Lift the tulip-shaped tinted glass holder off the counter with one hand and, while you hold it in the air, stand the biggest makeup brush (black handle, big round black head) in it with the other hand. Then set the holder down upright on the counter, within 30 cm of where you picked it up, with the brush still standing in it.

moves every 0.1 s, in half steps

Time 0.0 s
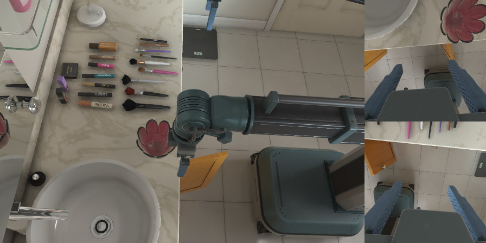C562 R542684444501600500502500600080e566621438 L519684320500600500502500600080e544621319

R502496499500500500460 L502496499500500500460
R492496490 L497496503500498506460
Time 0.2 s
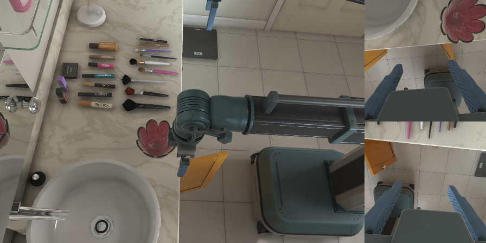C562 R542684444501600500502500600080e566621438 L518684320500600500502500600080e544621319

R477496473 L491496510501494515460
R459496456501498502500 L485492517502490523461
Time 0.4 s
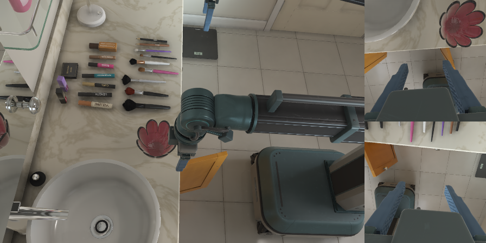C562 R538684440501600500502500600062e564621436 L517684322493600500499500600053e546621319

R446496444500498504500 L478488521503486529500
R439496438 L474484521504484533500
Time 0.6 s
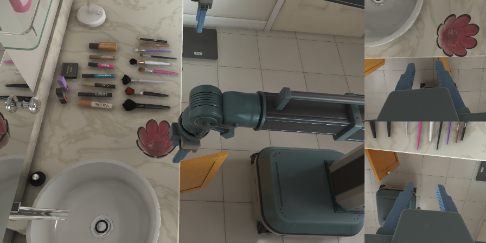C562 R532684434499600500501500600040e559621431 L514683324482598501493498600035e550621321

R438496434499498503500 L476478520505484535500
R439496436 L477474518503484535500
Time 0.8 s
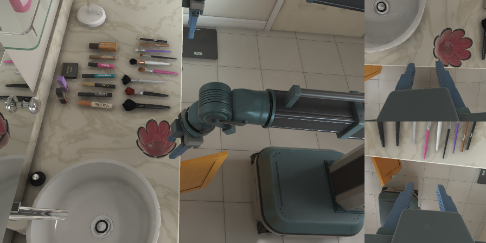C562 R525684426499600500500500600040e552621425 L511681326469595501488495599035e555621323

R439496436500498504500 L479470517503484535500
R439496436 L481466512503486535500
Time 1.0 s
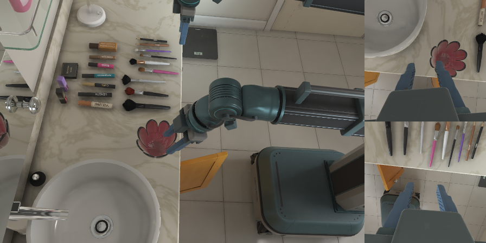C562 R518684420497600500500500600040e546621419 L509678328458591500483492598035e560621325

R438496434 L483460511503484535500
R436496435501498502500 L487456509503484535500
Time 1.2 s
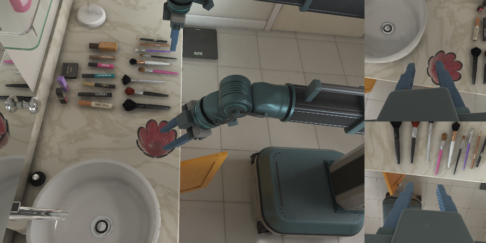C562 R511684413497600500499500600040e540621413 L507674329446584498478488597035e565621327

R439494436500498504500 L488452509503486535500
R439494438500498504500 L491450504502484533500
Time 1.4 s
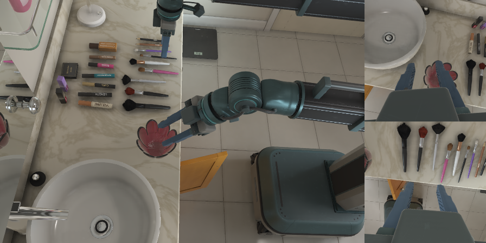C562 R504684406495600500498500600040e533621407 L505669330436577496475484595035e570621329

R439494436 L494446502503484535500
R439496436499498503500 L499442503505484535500
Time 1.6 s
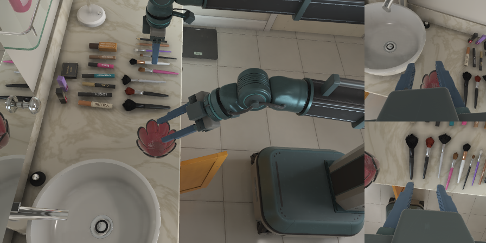C562 R497684399495600500498500600040e527621401 L505664330427568493471479593035e574621330

R439496436 L504440500503484535500
R446494444499498503500 L506444500503488529500
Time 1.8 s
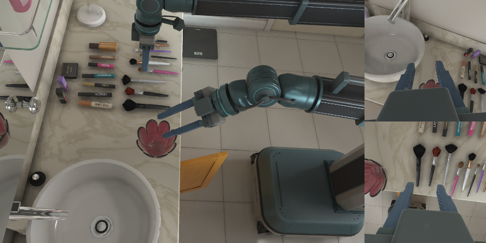C562 R490684392494600500497500600040e520621395 L505658330420559489469474591035e580621332

R461494459 L506456498502490523500
R477496474 L504470499501494515500
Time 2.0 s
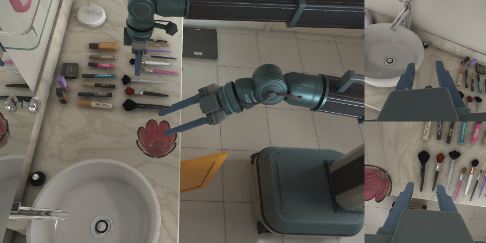C562 R486684388494600500497500600040e516621391 L505654330416553487468471590035e583621333

R492496490501500502500 L504484500
hold
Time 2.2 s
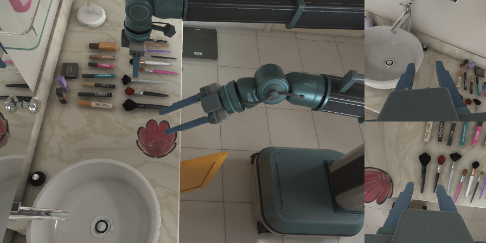C562 R486684388493600500497500600040e515621389 L505654330415552487468471590035e584621334

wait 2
L502496499500500500500
hold
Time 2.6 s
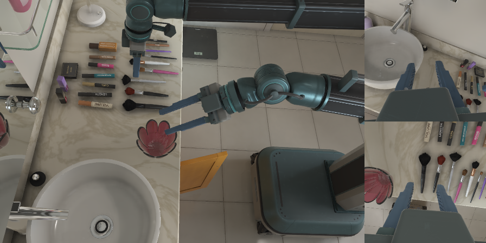C562 R486684388493600500497500600040e515621389 L505654330415552487468471590035e584621334

L504494499
hold
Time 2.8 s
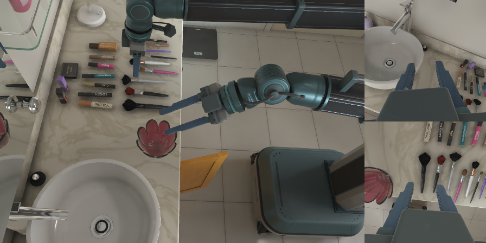C562 R486684388493600500497500600040e515621389 L506653330415551487468471590035e584621334

hold
L502496499
R502498499 L502500499
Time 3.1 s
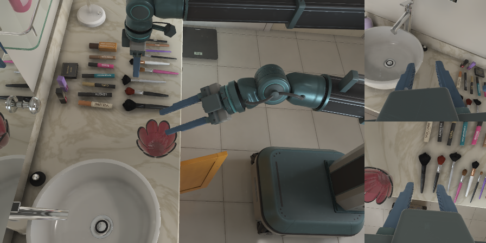C562 R486684388493600500497500600040e515621389 L506654330415552487468471590035e584621333

R502508499e500512500 L502508499e498512501
R502520499e500524500 L503520501e499524503
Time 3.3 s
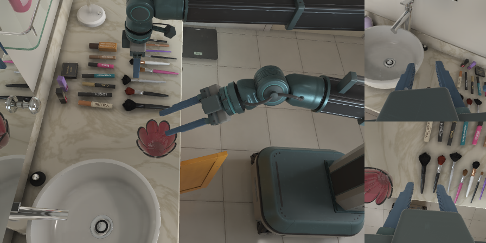C562 R486685388493600500497500600040e515622389 L506655330415552487468471590035e584622333

R502532499e500536500 L503532501e499536503
R502542499e498542501 L502542499e496542501
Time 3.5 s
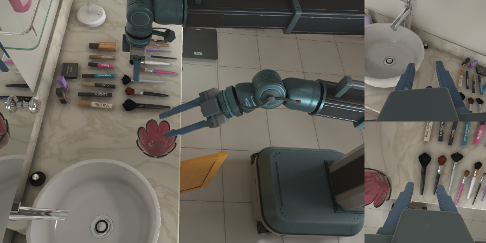C562 R486690388493600500497500600040e515626389 L506660330415552487468471590035e584626334

R502552499e498544501 L502550499e494544500
R502554499e496544501 L502554499e494544500
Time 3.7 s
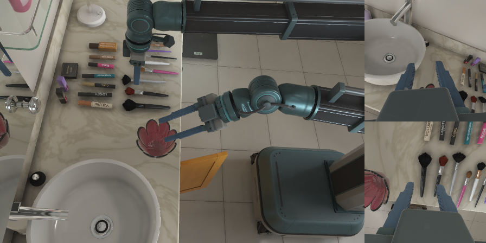C562 R486695388494600500497500600040e515631389 L506665330416553487468471590035e584631333

R503552501e498544501 L502546499499500503500e496544501
R503552501e498544501 L503546501e496544501
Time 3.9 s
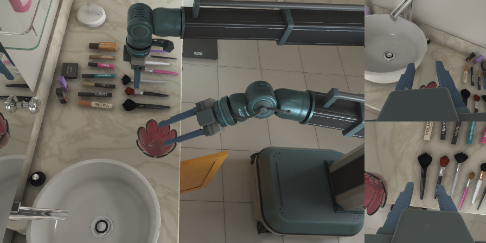C562 R486700388494600500497500600040e515636389 L506670330416553487467471590035e583636333

R503552501e498544501 L503544501e498544501
R502554499e498544501 L502548499e496544501
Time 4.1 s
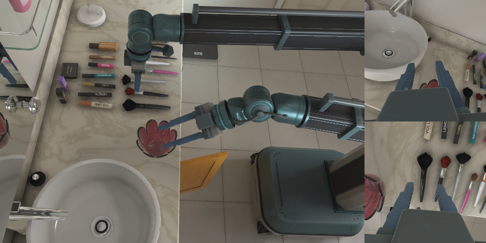C562 R486705388494600500497500600040e515641389 L506675330416553487468471590035e584641334

R502552499e498544501 L502546499e498544501
R502552499e498544501 L502546499e498544501
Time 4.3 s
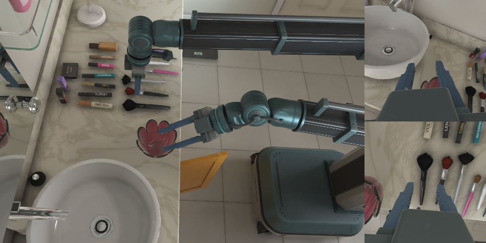C562 R486710388494600500497500600040e515646389 L506680330416553487467471590035e583646333

R502554499e498544501 L503546501e498544501
R502552499e498544501 L503544501e498544501
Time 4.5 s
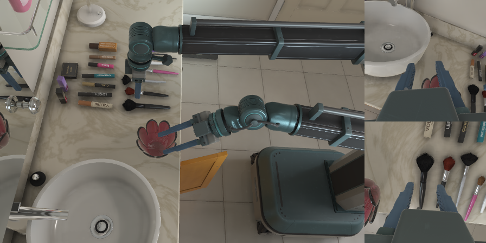C562 R486715388494600500497500600040e515651389 L506686330416553487467471590035e583651333

R502552499e498544501 L503544501e498544501
R503552501e498544501 L502546499e498544501
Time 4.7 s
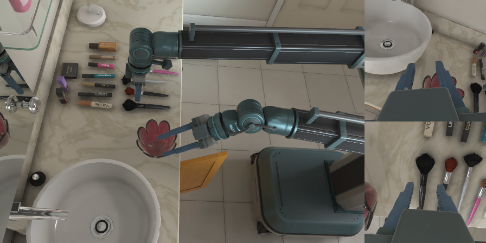C562 R486720387494600500497500600040e515656389 L506690330416553487468471590035e584656334

R503550501e498544501 L502544499e498544501
R500544500e501544502 L502536499e500544500
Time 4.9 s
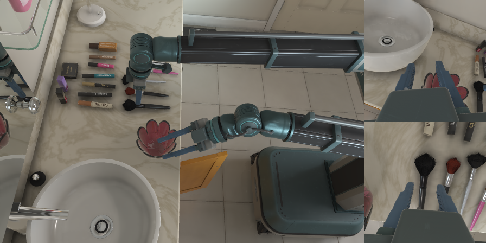C562 R486725388493600500497500600040e515661389 L506695330416552487468471590035e584661334

R500530500e500536500 L502524499e503536501
R502512499e501518502 L502510499e501518502
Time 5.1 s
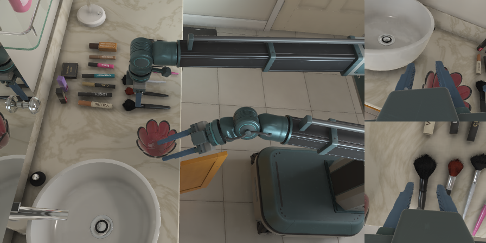C562 R486728388493600500497500600040e515665389 L506698330415551486468471590035e584665334

hold
hold
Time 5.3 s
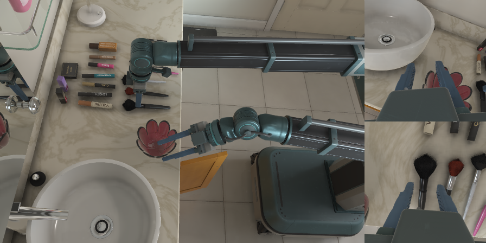C562 R486728388493600500497500600040e515665389 L506698330415551486468471590035e584665334

L503496501
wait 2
R503502501e499506503 L502502499e498506501
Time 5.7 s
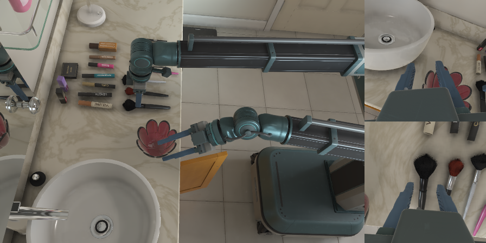C562 R486728387493600500497500600040e515665389 L506698330415551487468471590035e584665334

R503516501e499520503 L502516499e498520501
R500532500e498534501 L502532499e498534501
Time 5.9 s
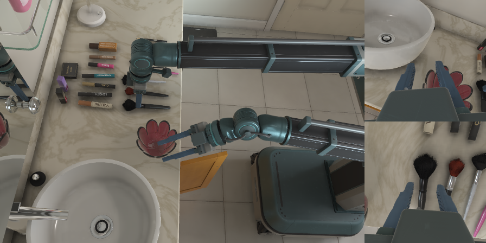C562 R486730388493600500497500600040e515667389 L506700330415551487468471590035e584667334

R500542500e498542501 L502542499e496542501
R502544499e498546501 L502544499e496546501
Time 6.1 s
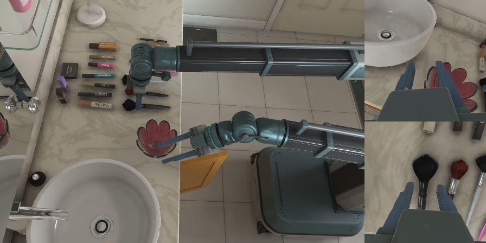C562 R486735388493600500497500600040e515672389 L506705330415551487468471590035e584672334

R502536499e501542502 L502536499e498542501
R502522499e500526500 L502522499e498526501
